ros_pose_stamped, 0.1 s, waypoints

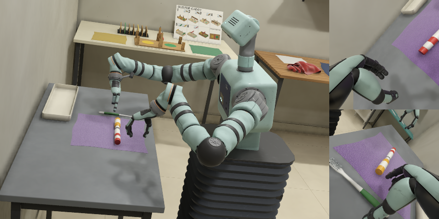R 549 -187 50, 0 0 -100, 0 100 0, 61, tips 13 -11 103, 13 89 104, 5 37 62. L 459 209 114, 1 0 -100, -100 0 -1, 37, tips 13 -14 104, 17 -64 105, 4 -65 105. Base. Camera 583 1605 811, -13 -91 -38, -98 8 16
right_pose: {position: {x: 0.5487, y: -0.1867, z: 0.0497}, orientation: {x: 0.001, y: -1.000, z: -0.002, w: 0.001}}
right_gripper: {position: 0.0610}
right_thumb: {thumb_x: 0.0130, thumb_y: -0.0106, thumb_z: 0.1031}
right_index: {index_x: 0.0131, index_y: 0.0892, index_z: 0.1035}
right_middle: {middle_x: 0.0048, middle_y: 0.0369, middle_z: 0.0623}
left_pose: {position: {x: 0.4585, y: 0.2087, z: 0.1144}, orientation: {x: -0.707, y: 0.707, z: -0.003, w: 0.000}}
left_gripper: {position: 0.0375}
left_thumb: {thumb_x: 0.0130, thumb_y: -0.0144, thumb_z: 0.1041}
left_index: {index_x: 0.0174, index_y: -0.0641, index_z: 0.1055}
left_middle: {middle_x: 0.0039, middle_y: -0.0648, middle_z: 0.1053}
base: {forward: 0.0000, left: 0.0000, turn_left: 0.000}

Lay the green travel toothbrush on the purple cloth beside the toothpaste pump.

right_pose: {position: {x: 0.5479, y: -0.1862, z: 0.0456}, orientation: {x: 0.002, y: -1.000, z: -0.001, w: 0.002}}
right_gripper: {position: 0.0523}
right_thumb: {thumb_x: 0.0130, thumb_y: -0.0026, thumb_z: 0.1031}
right_index: {index_x: 0.0131, index_y: 0.0807, index_z: 0.1025}
right_middle: {middle_x: 0.0048, middle_y: 0.0369, middle_z: 0.0621}
left_pose: {position: {x: 0.4580, y: 0.2089, z: 0.1149}, orientation: {x: -0.707, y: 0.707, z: -0.003, w: 0.000}}
left_thumb: {thumb_x: 0.0132, thumb_y: -0.0150, thumb_z: 0.1041}
left_index: {index_x: 0.0183, index_y: -0.0644, index_z: 0.1054}
left_middle: {middle_x: 0.0040, middle_y: -0.0639, middle_z: 0.1052}
base: {forward: -0.0005, left: 0.0008, turn_left: 0.000}
